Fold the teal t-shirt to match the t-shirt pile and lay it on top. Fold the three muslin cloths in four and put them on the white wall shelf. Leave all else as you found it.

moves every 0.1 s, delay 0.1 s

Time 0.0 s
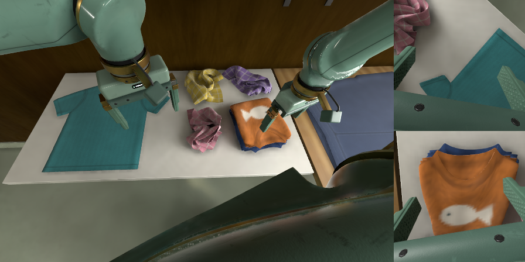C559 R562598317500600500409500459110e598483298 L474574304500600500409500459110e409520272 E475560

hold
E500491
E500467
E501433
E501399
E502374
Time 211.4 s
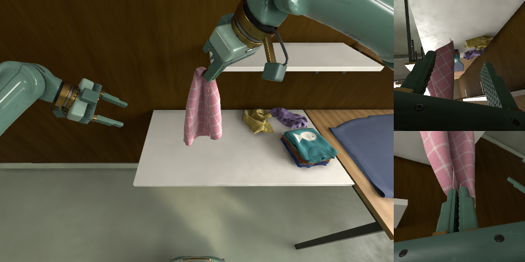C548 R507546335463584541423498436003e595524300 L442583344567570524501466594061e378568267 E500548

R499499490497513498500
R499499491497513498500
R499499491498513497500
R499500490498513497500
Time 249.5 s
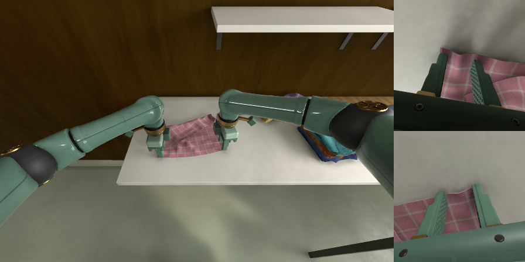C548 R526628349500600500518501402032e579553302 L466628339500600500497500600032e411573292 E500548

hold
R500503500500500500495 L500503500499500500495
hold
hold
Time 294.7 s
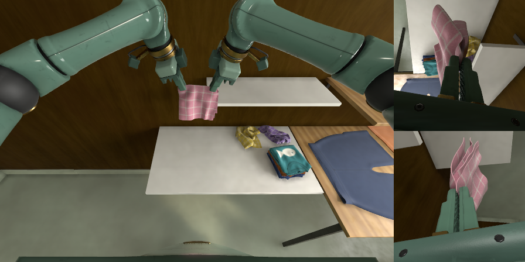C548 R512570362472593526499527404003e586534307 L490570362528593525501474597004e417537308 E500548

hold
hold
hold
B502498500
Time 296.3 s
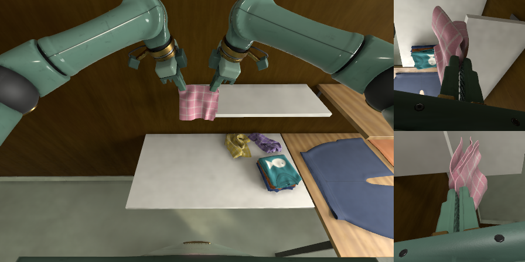C548 R512570362473593525499526403003e587534308 L490570362528593525501474597004e418537309 E500548

B522475499
B519478500
B516481500
B513485499
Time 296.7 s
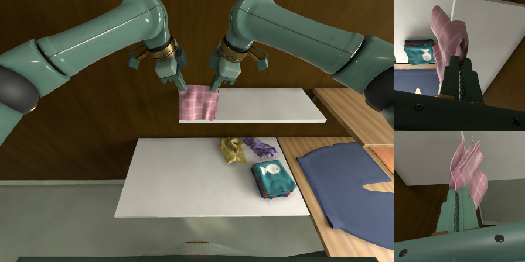C548 R512570361473593525499526403003e586534307 L490570362528593525501474597004e417537308 E500548

B510489499
B506494500
hold
hold
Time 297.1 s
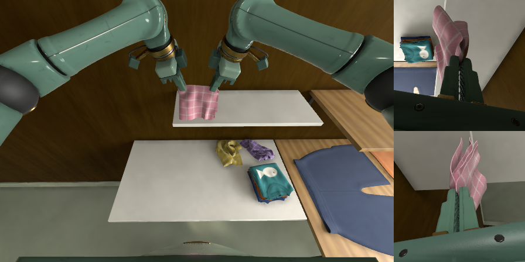C548 R512570361473593525499526403003e585534306 L490570362528593525501474597004e416537307 E500548

hold
hold
hold
hold
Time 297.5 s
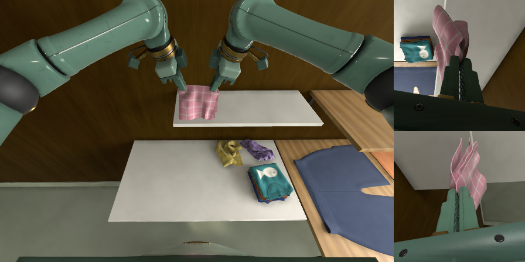C548 R512570362473593525499526403003e586534307 L490570362528593525501474596004e417537308 E500548

hold
hold
hold
hold
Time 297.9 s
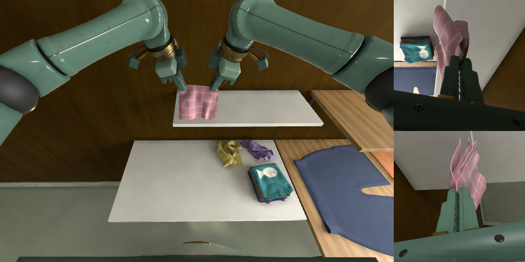C548 R513570362473593525499526403003e586534307 L490570362528593525501474597004e417537308 E500548

hold
hold
hold
hold
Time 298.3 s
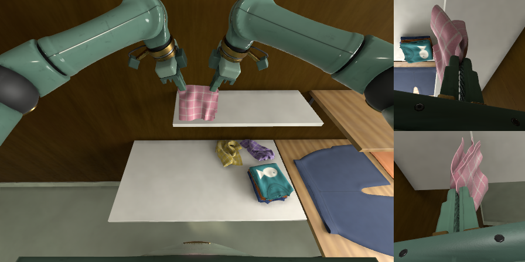C548 R512570362473593525499526403003e586534307 L490570362528593525501474597004e417537308 E500548

hold
hold
hold
hold
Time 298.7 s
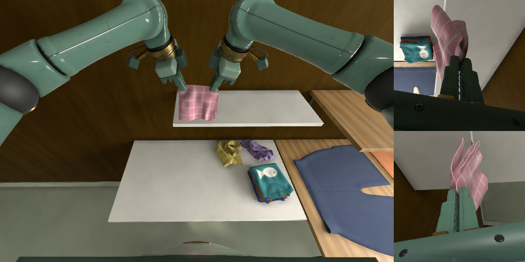C548 R512570362473593525499526403003e586534307 L490570362528593525501474597004e417537308 E500548

hold
hold
hold
hold
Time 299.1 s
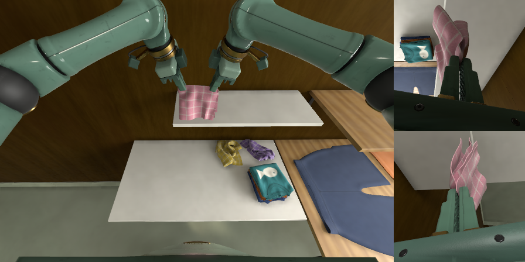C548 R512570362473593525499526403003e586534307 L490570362528593525501474597004e417537308 E500548

hold
hold
hold
hold
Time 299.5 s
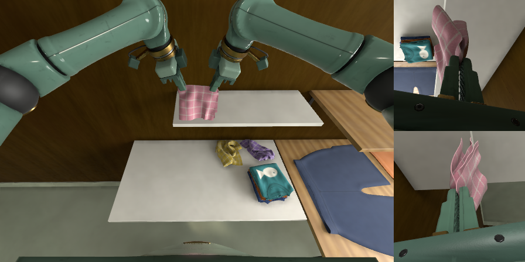C548 R512570362473593525499526403003e586534307 L490570362528593525501474597004e417537308 E500548

hold
hold
hold
hold
